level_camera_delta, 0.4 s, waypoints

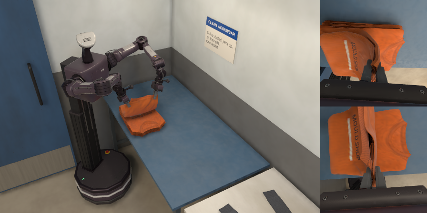R -255 1222 1719, 28 94 20, 45 5 -89, 8. L -63 1223 1821, -27 93 -23, 45 -9 -89, 8. Base. Camera 2237, -1 58 81, 100 1 0

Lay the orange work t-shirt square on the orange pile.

R529578439521499510496 L531578438532499516497
